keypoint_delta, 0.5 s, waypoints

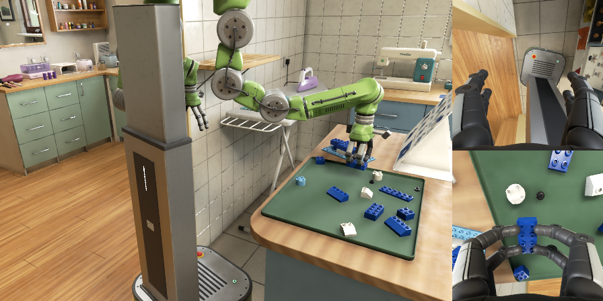R 458 497 1090, 0 100 0, -63 0 -78, 19, tips 19 -18 130, 18 17 130, -18 16 131, -18 -17 131. L -163 471 1478, 0 100 0, 80 1 -59, 126, tips 18 74 147, 18 -74 147, -18 -74 147, -18 74 147. Base. Camera 549, 0 38 93, 100 1 0

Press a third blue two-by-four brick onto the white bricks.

R539460593494499486507499514t500506497i500490495m500490495r500511495 L500500501500500499500500499 B500500500
